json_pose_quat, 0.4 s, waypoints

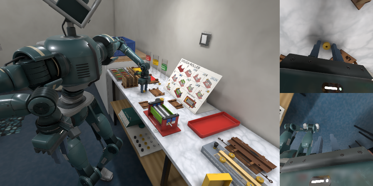R 270 -346 174, 0 1 -100, 26 -96 -1, 25. L 215 492 14, 0 0 -100, 30 95 0, 37. Base. Camera 623 -551 597, -34 81 -48, 91 41 4
{"right": {"position": [0.270, -0.346, 0.174], "rotation": [0.006, -0.991, -0.132, -0.002], "gripper": 0.025}, "left": {"position": [0.215, 0.492, 0.014], "rotation": [0.002, 0.152, 0.988, 0.000], "gripper": 0.037}, "base": [0.000, 0.000, 0.000]}

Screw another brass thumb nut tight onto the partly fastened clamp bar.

{"right": {"position": [0.270, -0.346, 0.175], "rotation": [0.005, -0.991, -0.132, -0.004]}, "left": {"position": [0.215, 0.492, 0.015], "rotation": [0.002, 0.143, 0.990, 0.000], "gripper": 0.000}}
